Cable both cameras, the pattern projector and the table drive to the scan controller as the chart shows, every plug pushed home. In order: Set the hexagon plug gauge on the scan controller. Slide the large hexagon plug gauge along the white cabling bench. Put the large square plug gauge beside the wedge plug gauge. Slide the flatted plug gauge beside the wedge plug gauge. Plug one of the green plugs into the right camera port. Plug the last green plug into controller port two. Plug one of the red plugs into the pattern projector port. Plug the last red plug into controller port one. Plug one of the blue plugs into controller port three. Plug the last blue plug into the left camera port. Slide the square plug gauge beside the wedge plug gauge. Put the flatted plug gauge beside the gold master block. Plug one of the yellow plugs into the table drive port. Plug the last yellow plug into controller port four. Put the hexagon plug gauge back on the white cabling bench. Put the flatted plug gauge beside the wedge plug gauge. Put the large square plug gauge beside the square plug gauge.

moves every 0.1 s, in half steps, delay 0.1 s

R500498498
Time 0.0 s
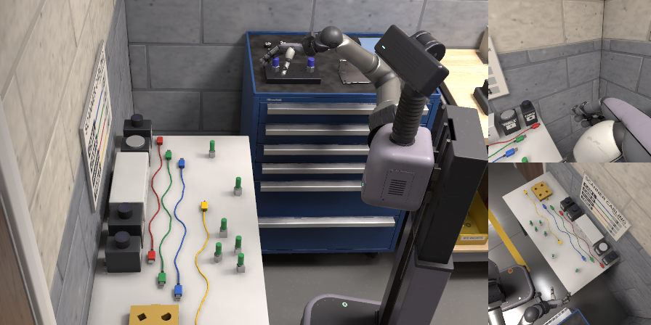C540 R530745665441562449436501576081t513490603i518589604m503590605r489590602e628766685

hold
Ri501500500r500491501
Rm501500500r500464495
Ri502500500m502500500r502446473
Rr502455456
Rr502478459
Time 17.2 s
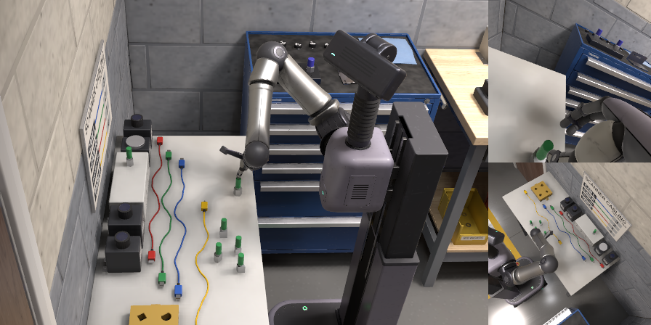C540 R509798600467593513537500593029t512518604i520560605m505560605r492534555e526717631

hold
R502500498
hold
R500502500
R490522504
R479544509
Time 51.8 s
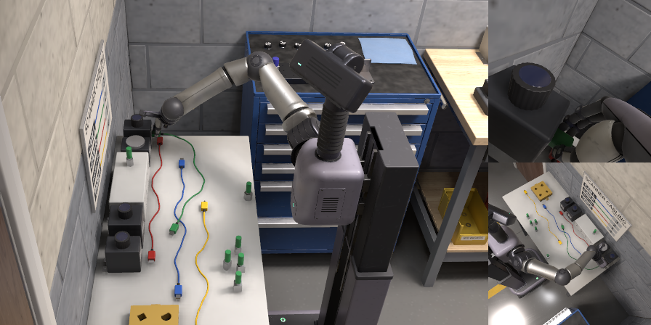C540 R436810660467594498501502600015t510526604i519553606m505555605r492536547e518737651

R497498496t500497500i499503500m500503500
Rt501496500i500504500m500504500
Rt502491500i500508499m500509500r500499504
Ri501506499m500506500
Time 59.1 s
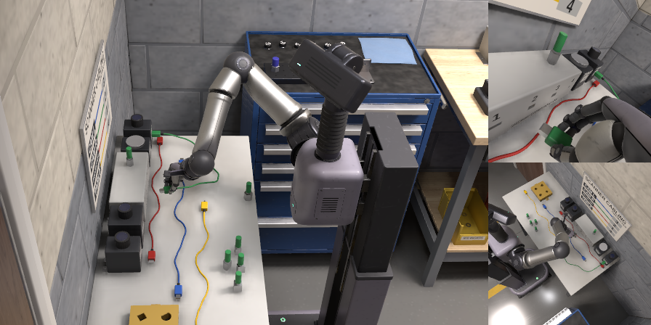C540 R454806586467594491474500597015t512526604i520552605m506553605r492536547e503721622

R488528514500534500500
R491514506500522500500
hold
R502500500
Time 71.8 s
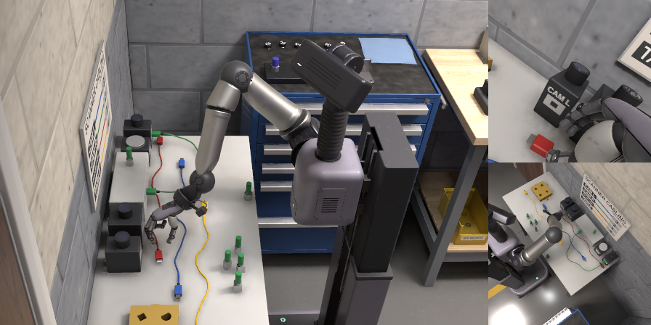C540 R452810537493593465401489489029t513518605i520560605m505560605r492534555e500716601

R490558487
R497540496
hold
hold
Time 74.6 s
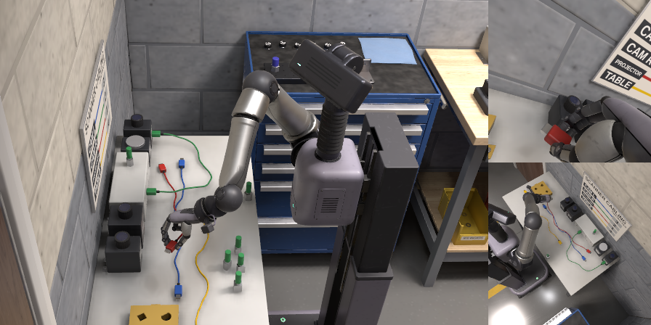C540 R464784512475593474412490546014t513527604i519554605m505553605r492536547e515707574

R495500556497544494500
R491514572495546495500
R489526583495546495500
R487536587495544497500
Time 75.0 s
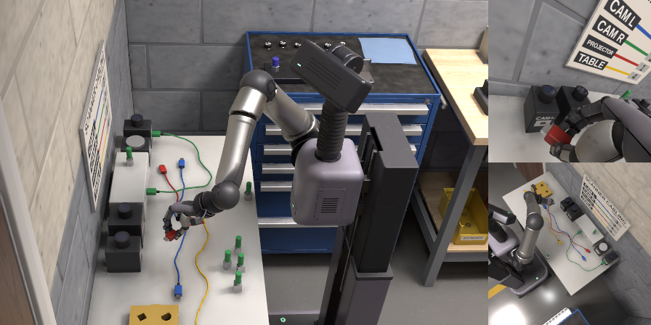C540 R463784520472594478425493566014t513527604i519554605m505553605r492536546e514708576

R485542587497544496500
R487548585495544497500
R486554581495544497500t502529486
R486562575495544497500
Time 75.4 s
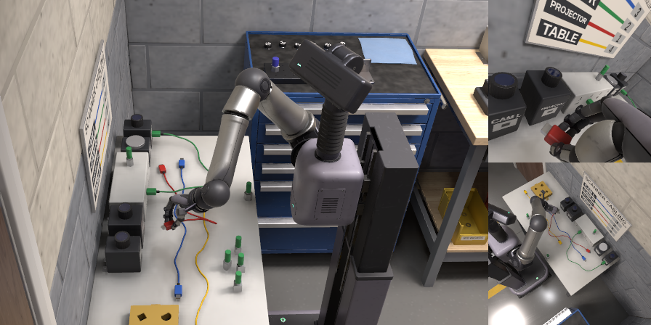C540 R460792538469594484449498586014t513527604i519554605m505553605r492536546e511709580

R484566567498546498500
R484568551500546498500e469536481
R486564537500544500500
R485552521500538500500
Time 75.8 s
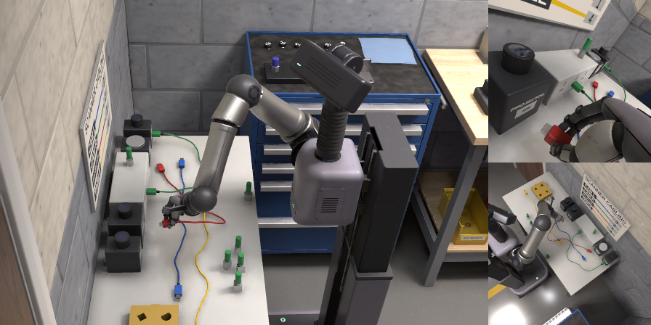C540 R458803549467594491472500596014t513527604i519554605m505553605r492536546e505714580

R485538508500532500500
R490520502500520500500
hold
hold
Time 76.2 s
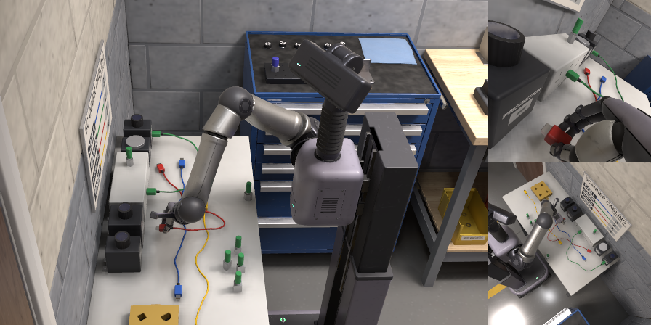C540 R455811551466594498493500600014t513527604i519554605m505553605r492536546e501721576

hold
hold
R488498498506500501500
R475498496512498500500
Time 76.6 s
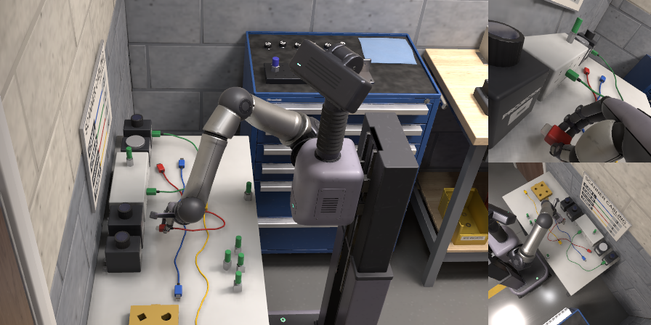C540 R455811551466594498494500600014t513527604i519554605m505553605r492536546e500721575

R465498495516496499500e485530484
R465498495516496499500e480534491
R469498497512498500500e481530497
R475498498
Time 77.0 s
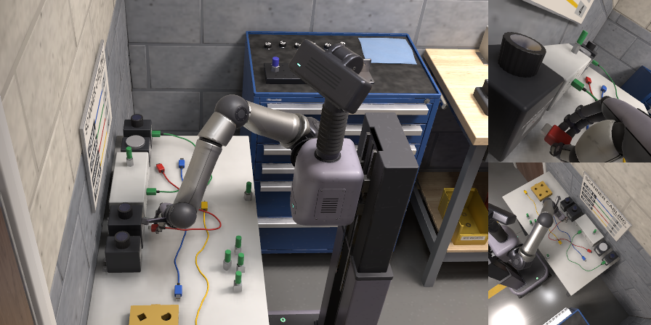C540 R449811551466594505492492599014t513527604i519554605m505553605r492536546e498725573

R480498499
R484498499
hold
hold
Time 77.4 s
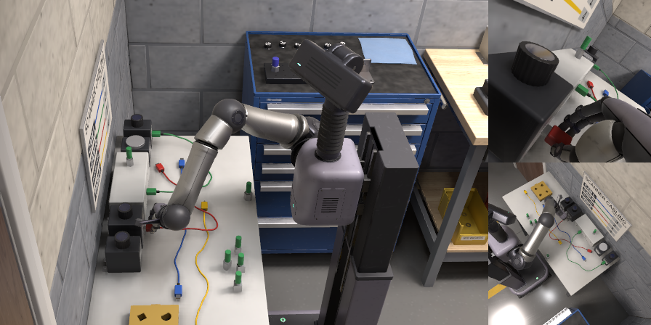C540 R445811551466594508492489599014t512527604i519553605m505553605r492536546e496728573

R496500499
hold
hold
R491500497498502502500
R487500494498506502500e490516502
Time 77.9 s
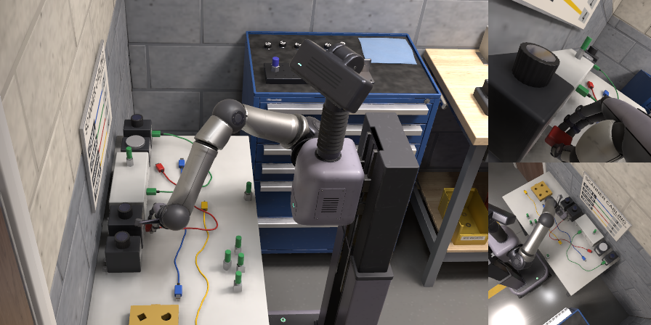C540 R445811551466594508492489599014t512527604i519553605m505553605r492536546e496729573

R483500493498510500500e486524502
R479502493500510500500e484528502
R477502494500508500500
R475502494
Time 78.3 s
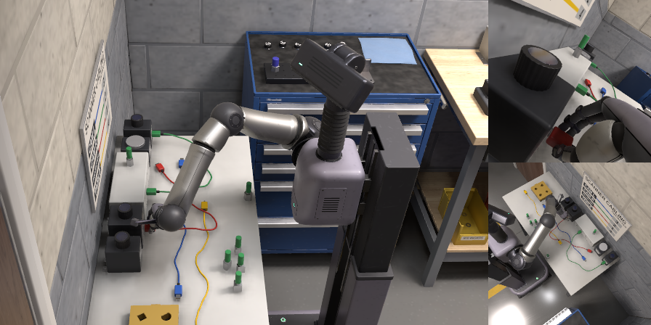C540 R444811550467594510498489599014t510527604i519553605m505554605r492536546e495732573

R475502494t507529486
R479504495498498502500
R489502498498494502500
R502500500500490502500
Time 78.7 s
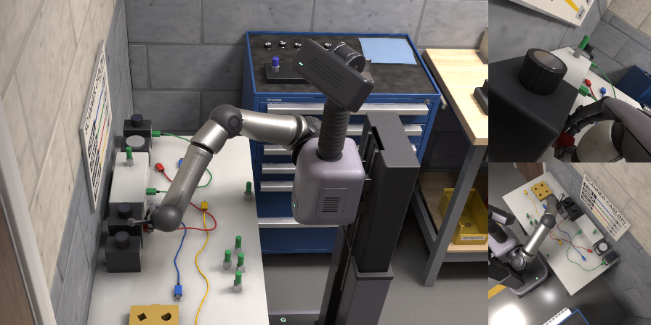C540 R442811550467594510499489599014t507528603i519553605m505554606r492536546e494734573

R502500500500490502500
hold
hold
hold
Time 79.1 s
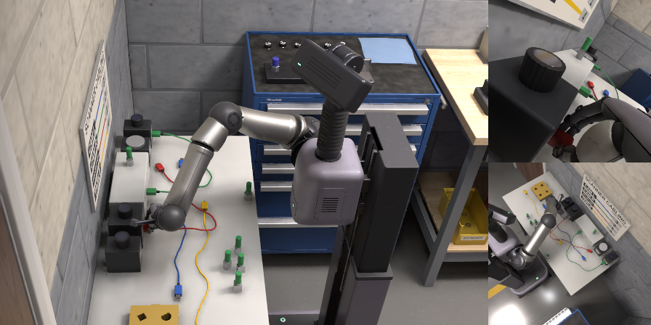C540 R443811550466594508495489599014t510527604i519554605m505554605r492536546e494731574

R489500496500506500500t505530486
R483500495500510500500
R489500496
R498500498498500500500t505523491i499488496m500487495
Rt502508498i500496499m500495499
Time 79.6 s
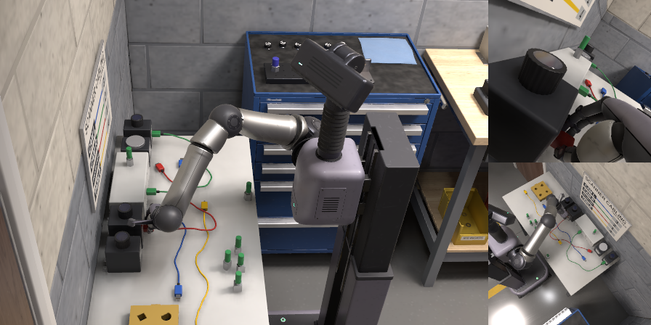C540 R442810550467594510499489599014t508528603i519553605m505554606r492536546e494733573

R500500498t500499500i500501500m500501500
R500500498500498502500t500498500i500502500m499502500
R500496498t500497500i500503500m500503500
R500482500t500496500i500504500m500504500
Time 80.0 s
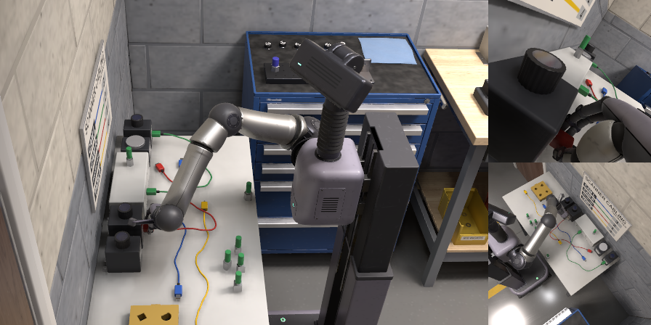C540 R443811550466594509498490599018t508526604i519556606m505556606r492536546e494732574

R504466501t502494500i500504500m500504499r500499503
R513458516498506500500t503495500m500502499r500498505
R521460533496514501500t504497501i500501500r500498507
R526466565494526503500
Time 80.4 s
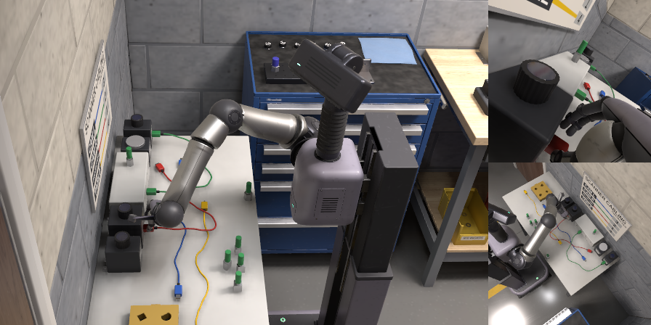C540 R443806551466594509498489599027t509520604i519560606m505560605r492535549e495729575

R524472591494536503500r500500504
R521478610493542505500t501500500
R516484617492544503500
R513490621492544503500r500500501
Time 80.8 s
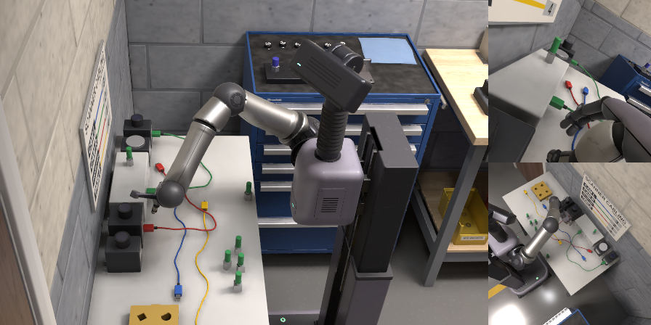C540 R447801563466593512514493599028t512519605i519560606m505560605r492534554e496722586

R511492622492544503500i501500500
R509496620493542505500
R509496620493542505500
R507498620493544505500e518496574
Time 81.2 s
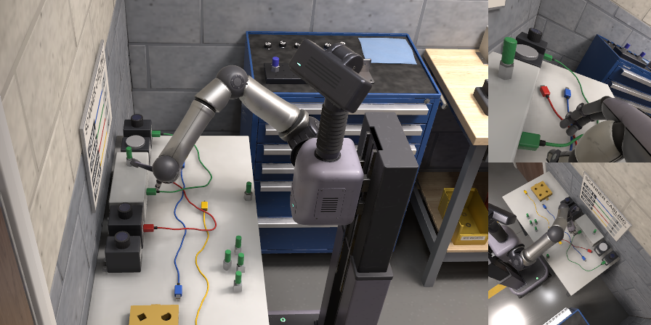C540 R449799588467593516544500590028t512519605i520560606m505560605r492534555e498719602

R505500621491544506500e519500570
R502502617491544506500
R501504609493542505500
R500508591494540503500
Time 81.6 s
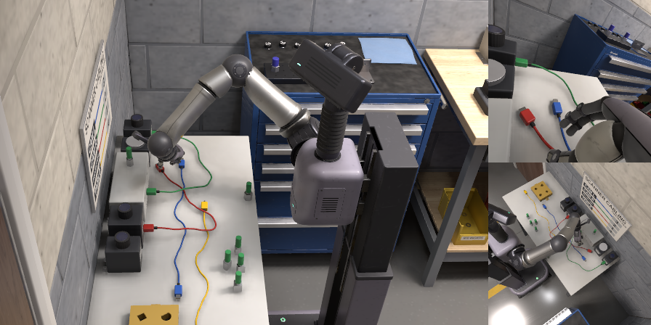C540 R450800610469593519566507575028t512519605i520560606m505560605r492534555e501719615

R500510567494534503500
R500506538496522503500
hold
hold
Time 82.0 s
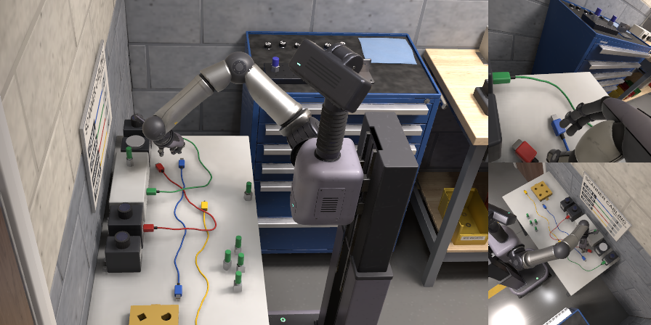C540 R449801623472593522580510559028t512519605i520560606m505560605r492534555e503722622

hold
hold
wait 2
R501498496
hold
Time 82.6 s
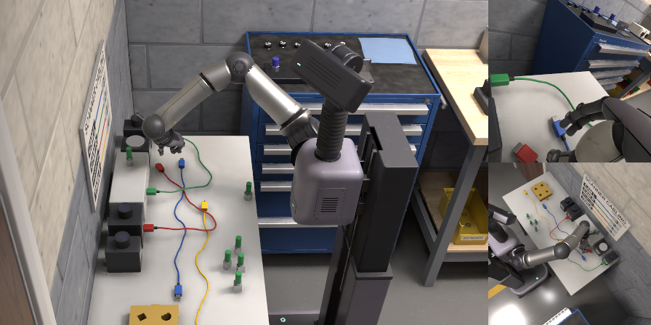C540 R449801624472593522581511558028t512519605i520560606m505560605r492534555e503722623

hold
hold
R485516504500504500500
R467536509500508500500
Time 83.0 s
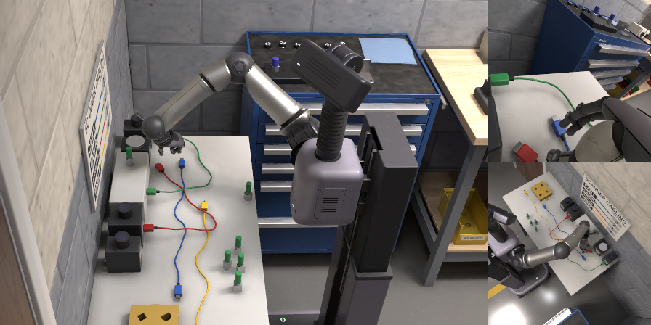C540 R449801624472593522581511557028t512519605i520560606m505560605r492534555e502722623

R463562512500510500500
R471580509500508500500
R486578504
R496564501
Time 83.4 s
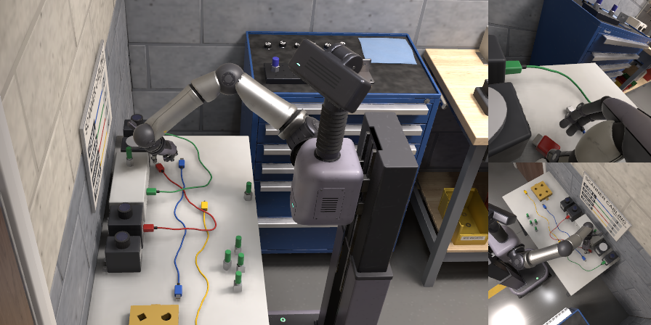C540 R443813626474594523584511553028t512519605i520560606m505560605r492534555e496730620

R500536498
hold
hold
Rt500504500i500495500m500497501
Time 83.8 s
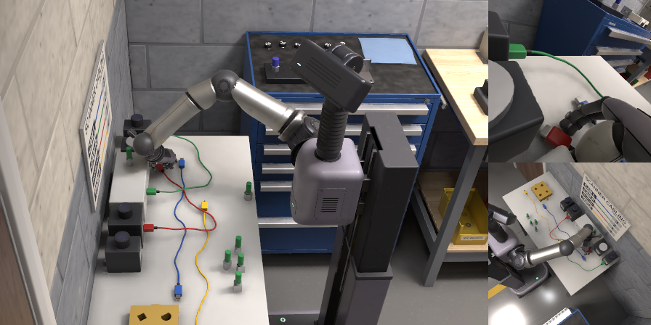C540 R443820627473593524584511553028t512519605i520560606m505560605r492534555e493735619

Rt500505500i500494500m500490501
Rt500505500i500494500
Rt500505500i500494500m500495500
Rt501506499i499497499m500498499
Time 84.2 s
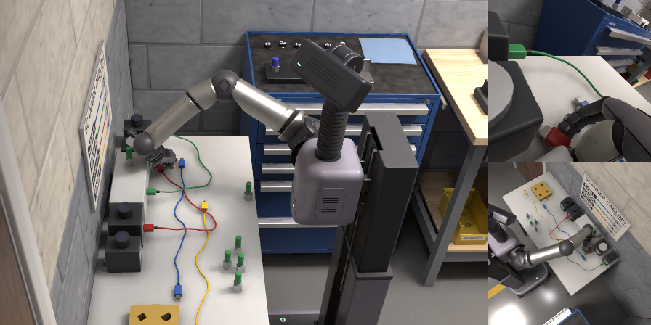C540 R443819627473593524584511553018t512522605i520554606m506552606r492534555e493735619

Rt502518494i498492497m499493496r500500498
Rt503528488i498488495m499488494
R502500498t504531486i498486494m499486493r500500497
R503496495t503530486i498484494m499485493
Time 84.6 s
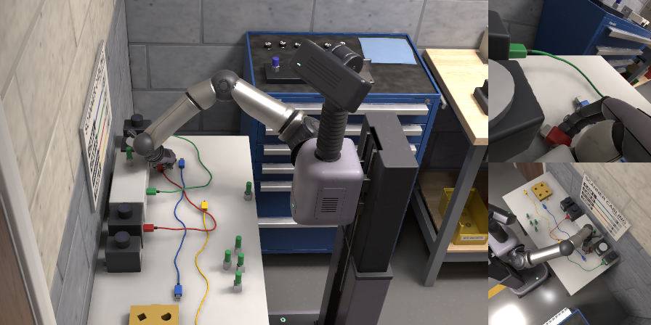C540 R443820627473593523584511553015t513525604i520552605m505552605r492534554e493735619

R507478491r500500498
R512454484500498500500t502526489i498486495m499486494r500500498
R520426471500490500500t502520492i498489496m500489495r500500498
R526408459500478500500m500488495r500500498
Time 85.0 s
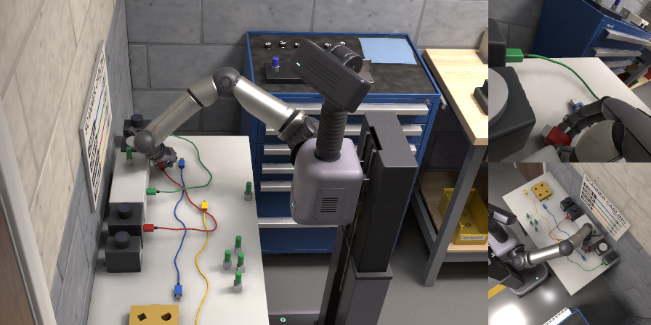C540 R443817625473593523584511553014t513526604i520553605m504553605r492534552e494733620

R518402463500466500500t502522491i498488496r500500498
R506408471502460500500t503526489i498487495m500486493r500500498
R491432469502456500500t503528488i497485495m500485493r500501498
R487458457502454500500t503530486i497485494m499484492
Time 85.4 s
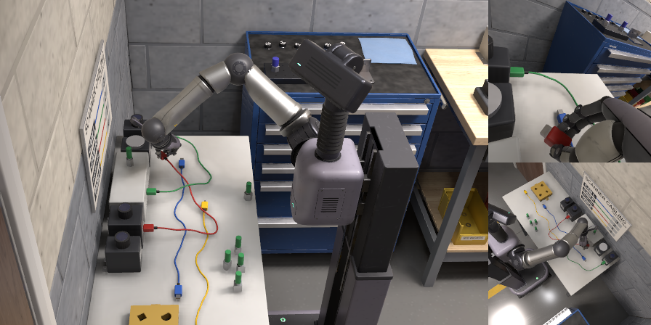C540 R446799619468593517571511570014t512525604i521552605m506552605r492534549e502722621

R495486432502454498500t502523491i498488496m498488494r500501499
R508504410505454495500t502521492i499490496m498488495r500501499
R521520391507454495500t503521492
R529530386510454496500t503523491i498489496
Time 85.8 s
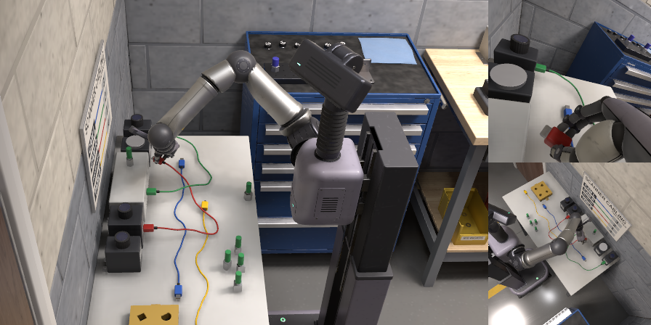C540 R446796606466594510548508587014t512525604i520552605m506553605r492535547e503718617

R535538385510454496500m499487494r500501499
R537540389510454496500t504526489i498487495m499486493
R534542397508454497500t504528487i497486494m498484492
R531544414504454499500t504530486i497485494
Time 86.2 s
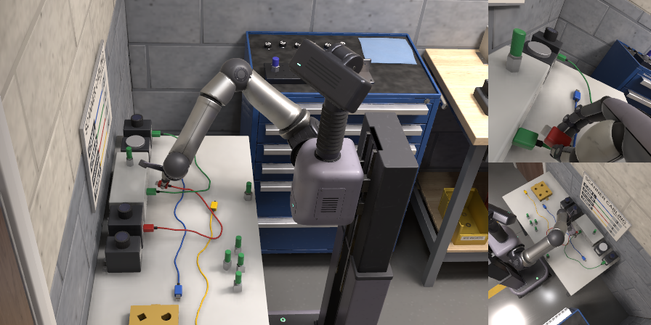C540 R451803586466594506521501598014t512525604i521552605m506553605r492536547e500717605

R517540441502458500500
R503534467500466500500m501484492
R496520486500480500500
Rt504526489i499486495m501486493
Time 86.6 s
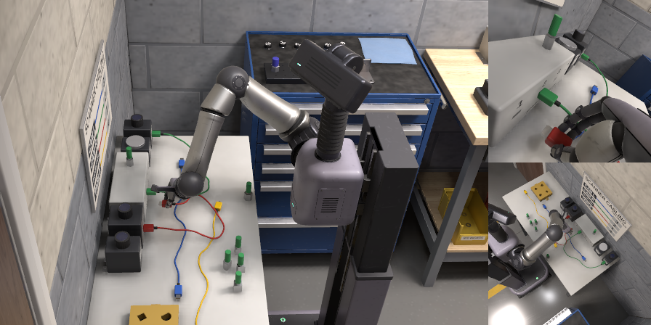C540 R454810575466594499496500600014t512526604i519552605m504552605r492536546e498719598

Rt503521493i499489497m499488495
hold
R502498500500500500500t503521492
hold
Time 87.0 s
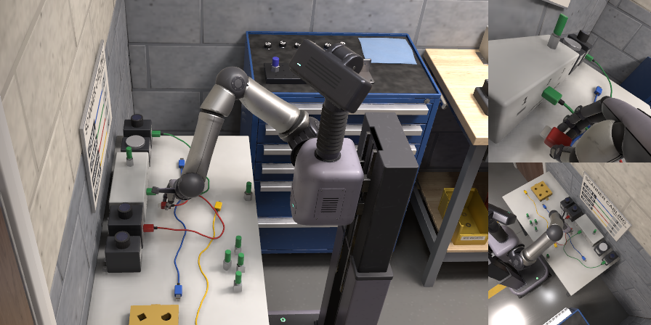C540 R453811575466594498494500600015t512525604i520552605m504552605r492536546e498719598

Rt503521492i499490496
R498498498
R486496498498500500500i499489496
R473496498496500499500
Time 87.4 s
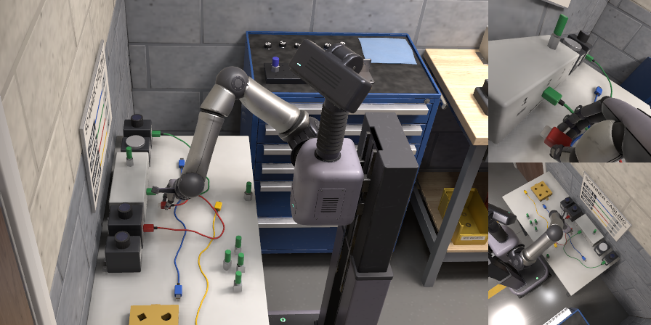C540 R453811575466594498494500600015t512525604i520552605m504552605r492536546e498719598

R464496500494500499500m500488494
R464496500
R469496499
R475498498498500500500
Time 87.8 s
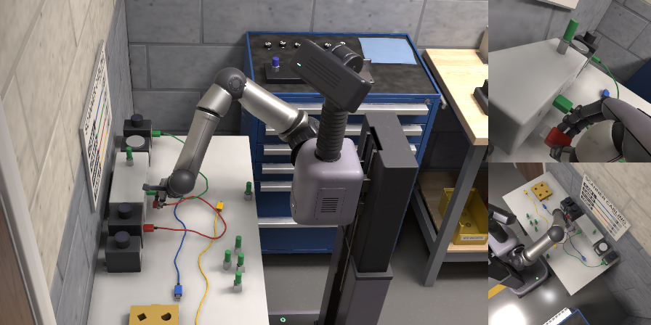C540 R447810575466594495494503600015t512525604i520552605m505552605r492536546e497721599

R481498497
R484498499
R489498498
Rt503523491
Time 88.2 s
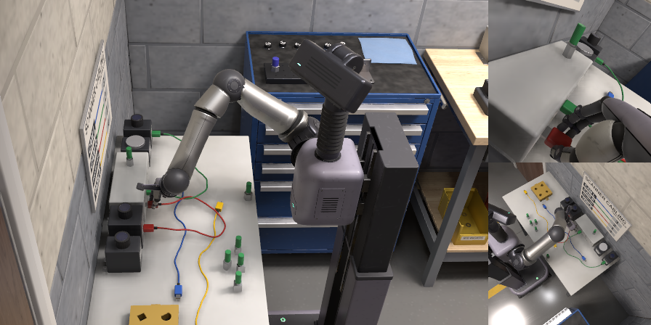C540 R443810575467594495494504600015t511525604i520552605m505552605r492536546e496722599

Rt505526489i497488495m500486493
Rt506529487i497486494m500484492
Rt506530487
hold
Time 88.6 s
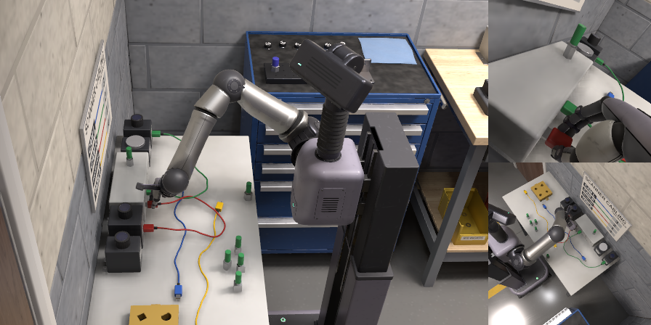C540 R443810575467594495494504600014t511526604i519552605m507553605r492536546e496723599

hold
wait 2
R491500493500506502500
R487500492500510502500t507530487
R482500489500512500500
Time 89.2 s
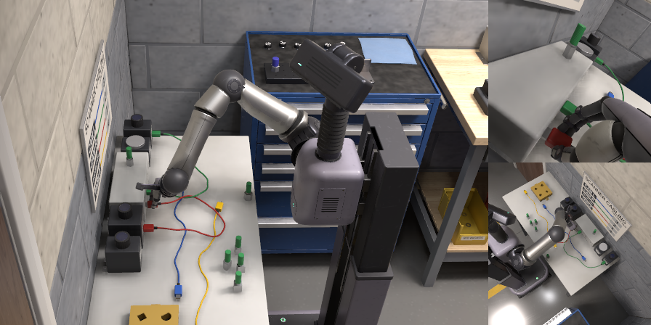C540 R443810575466594495496504600014t510525604i519551605m507552605r492536546e495723599

R478500489500512500500
R474502488500510502500t509529486m497482491
R472502488500506502500
R474502490t508528487m496484493
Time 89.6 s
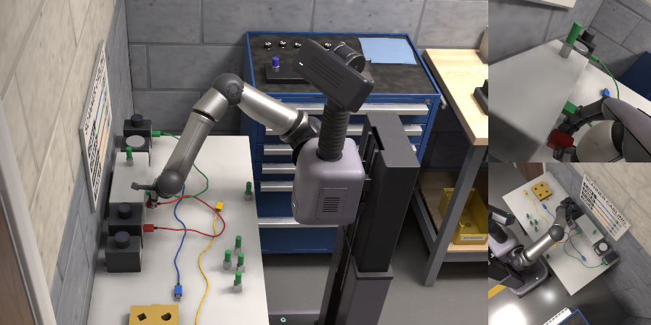C540 R442810575467594498504503600013t508527604i519552605m508553605r492536546e494725597

R476502492498498502500
R487502496500492502500
R500502498500488502500
R504500499e509486503
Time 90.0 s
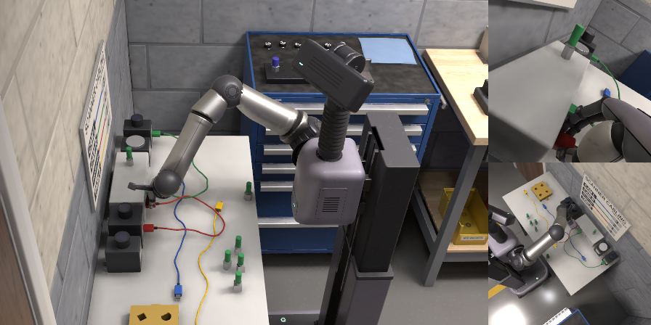C540 R440810575467594498504503600013t505528603i519553605m505555606r492536546e494725596

hold
R502500498500498500500
Rt508528487i498484494m500483492
hold
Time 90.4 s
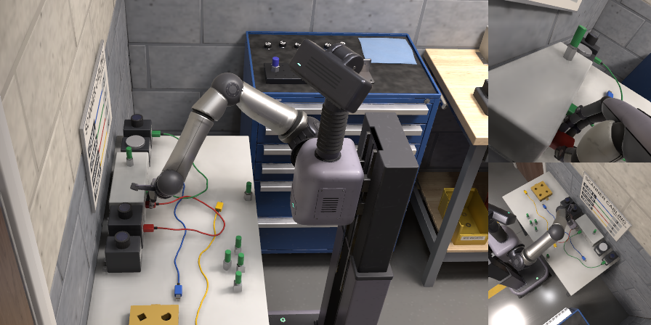C540 R441810575466594497500503600014t507527603i519553605m504554606r492536546e495724597

R497500496
R489500496500506500500
R483500493500512500500t506527487i499484494
R489500494500508500500
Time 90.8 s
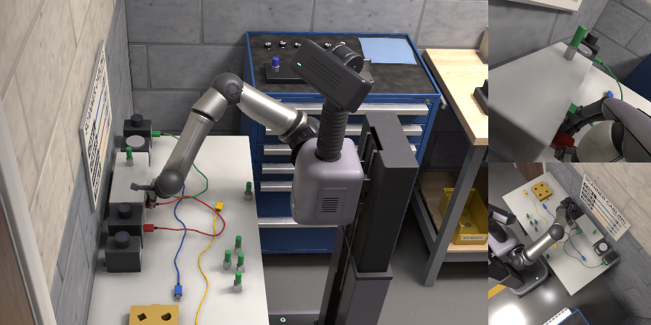C540 R441810575466594497500503600013t507528603i518553605m506554606r492536546e495724596

R497500496500500500500t506521492i499488496m499487495
R500500498t503507499i499496499m500495499
R502500498t501499500i499501500m500501500
Rt500498500i499502500m500502500
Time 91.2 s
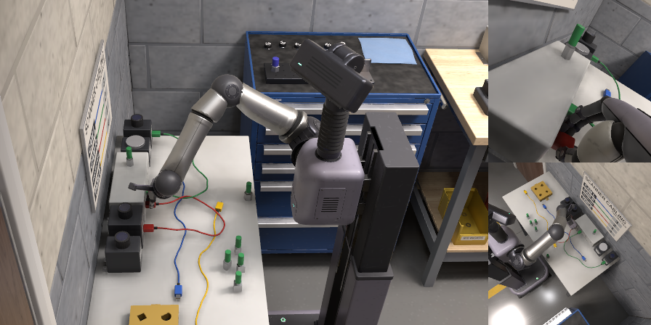C540 R441810575467594498503503600014t505527603i519553605m506555606r492536546e494724596

R502496498t501497500i500503500m500503500
R500482498t500496500i500504500m500503500
R502468500t503491501i501509500m499507499r500499504
R509462503500506502500t505492501i501507500m499505499r500497505
